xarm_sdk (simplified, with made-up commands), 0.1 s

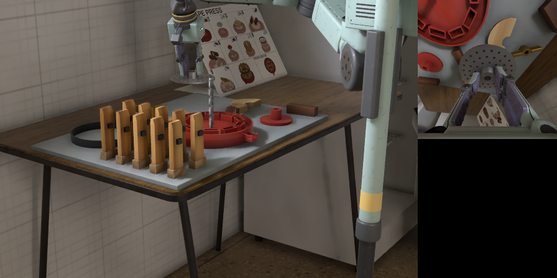R 767 63 162, 17 -28 -95, 88 48 1, 30. Camera -679 1269 554, 72 -63 -30, -66 -75 -1
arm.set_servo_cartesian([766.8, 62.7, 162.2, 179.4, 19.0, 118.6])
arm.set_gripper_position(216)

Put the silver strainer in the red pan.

arm.set_servo_cartesian([722.3, 82.0, 187.2, 179.8, 19.3, 113.8])
arm.set_gripper_position(154)
